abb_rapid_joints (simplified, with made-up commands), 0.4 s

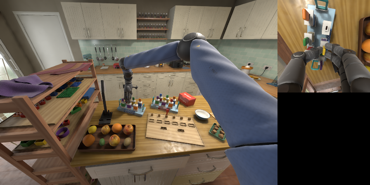R joints 114 9 -121 78 -68 30 -1, 885 16 137, -2 2 -100, -93 36 3, 3, tips 0 -13 176, 15 12 178, -15 12 178. Torso joints 699. Base. Head -5 30. Camera 149 -11 640, 86 -8 -50, -9 -100 0
MoveAbsJ [113.6,9.3,-121.3,77.6,-67.7,29.7,-1.0], v10, fine, tool0;
g_MoveTo 2.6;
Set_thumb [0.0,-13.0,176.4];
Set_index [15.2,12.2,177.8];
Set_middle [-15.2,12.1,177.8];
Set_torso [698.6];
Set_base [0.0,0.0,0.0];
Set_head [-5.2,29.5];

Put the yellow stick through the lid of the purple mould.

MoveAbsJ [113.1,9.3,-121.3,77.6,-67.4,29.3,-0.9], v20, fine, tool0;
g_MoveTo 0.0;
Set_thumb [0.0,-3.6,172.5];
Set_index [15.2,5.4,175.0];
Set_middle [-15.2,5.5,175.1];
Set_head [-5.0,29.5];
